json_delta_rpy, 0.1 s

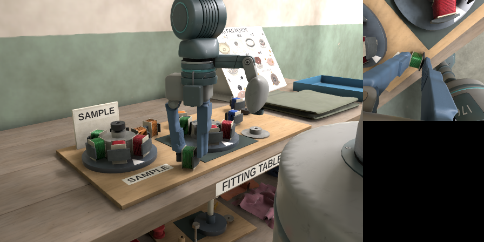R 409 -34 50, -1 0 -100, -84 -54 1, 30. Camera -17 343 292, 75 -59 -31, -62 -78 -1

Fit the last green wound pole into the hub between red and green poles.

{"arm": {"position": {"x": 0.8, "y": -0.8, "z": 5.9}, "grip": 0.23}}
